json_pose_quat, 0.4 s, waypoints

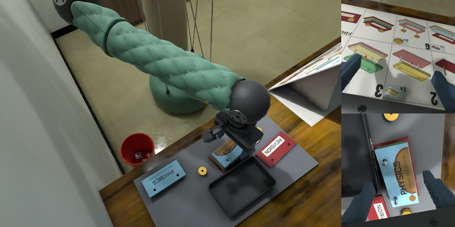R 866 -317 90, 0 0 -100, -99 -14 0, 75. L 806 193 246, 0 0 -100, 0 100 0, 110. Base. Camera 1020 -542 654, -51 20 -84, 50 86 -10
{"right": {"position": [0.866, -0.317, 0.090], "rotation": [0.000, -0.755, 0.656, 0.000], "gripper": 0.075}, "left": {"position": [0.806, 0.193, 0.246], "rotation": [0.001, 0.000, -1.000, -0.001], "gripper": 0.110}, "base": [0.000, 0.000, 0.000]}

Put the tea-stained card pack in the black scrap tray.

{"right": {"position": [0.865, -0.305, 0.051], "rotation": [0.000, -0.755, 0.656, -0.001]}, "left": {"position": [0.806, 0.194, 0.246]}}
